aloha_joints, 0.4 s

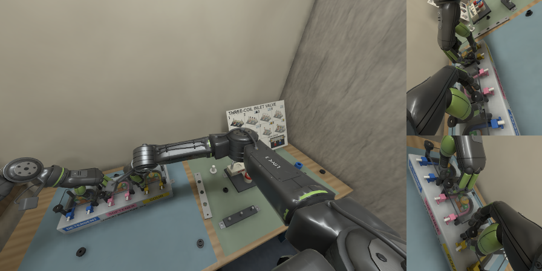R joints 80 11 -91 91 51 -63 54, 501 94 959, 0 -1 -100, 82 57 0, 26, tips 14 26 124, 24 66 125, 6 67 125, -10 40 59, -22 41 53. L joints 73 55 -78 87 109 -64 -54, 502 229 959, 0 1 -100, -21 98 1, 25, tips 17 -27 123, 24 -67 125, 5 -66 125, -10 -41 58, -22 -40 53. Torso joints 471. Base. Camera 104 -30 1453, 73 -30 -61, -37 -93 0
[1.268, 0.952, -1.355, 1.511, 1.904, -1.112, -0.946, 0.26, 0.017, -0.027, 0.123, 0.024, -0.067, 0.125, 0.005, -0.066, 0.125, -0.010, -0.041, 0.058, -0.022, -0.040, 0.053, 1.400, 0.197, -1.594, 1.589, 0.892, -1.097, 0.934, 0.27, 0.014, 0.026, 0.124, 0.024, 0.066, 0.125, 0.006, 0.067, 0.125, -0.010, 0.040, 0.059, -0.022, 0.041, 0.053, 0.471, 0.000, 0.000, 0.000]

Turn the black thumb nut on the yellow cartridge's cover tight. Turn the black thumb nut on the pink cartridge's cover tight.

[1.291, 1.064, -1.441, 1.747, 1.583, -0.844, -0.275, 0.20, 0.015, -0.029, 0.124, 0.024, -0.063, 0.125, 0.006, -0.061, 0.125, -0.010, -0.040, 0.066, -0.022, -0.039, 0.059, 1.411, 0.241, -1.590, 1.474, 1.289, -0.863, 0.226, 0.17, 0.015, 0.031, 0.124, 0.023, 0.062, 0.125, 0.006, 0.062, 0.125, -0.010, 0.040, 0.066, -0.021, 0.039, 0.060, 0.472, 0.000, 0.000, 0.000]
